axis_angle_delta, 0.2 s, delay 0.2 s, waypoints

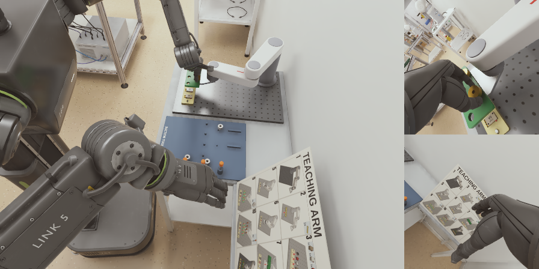R 444 -302 355, 0 0 -100, 100 0 0, 81, tips 13 -10 103, 18 89 104, 3 90 105, -11 90 102, -24 88 86. L 478 265 118, 0 0 -100, -27 -96 0, 11, tips 13 -23 104, 13 -57 105, 6 -36 60, -8 -34 54, -18 -33 49. Base. Camera 439 -487 807, 5 57 -82, 100 -5 2

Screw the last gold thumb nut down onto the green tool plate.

right position: -0.1 0.0 0.1; rotation: -0.43 0.89 0.17 0.3; thumb: 0.0 0.0 0.0
left position: -0.2 0.0 0.0; rotation: 0.00 0.01 -1.00 54.8; gripper: 0.0; thumb: 0.0 -1.2 -0.3; index: 0.1 1.0 -0.3; middle: 0.0 0.0 -0.4; ring: 0.0 0.0 -0.3; little: 0.1 -0.1 -0.4
base: 0.0 0.0 -0.1
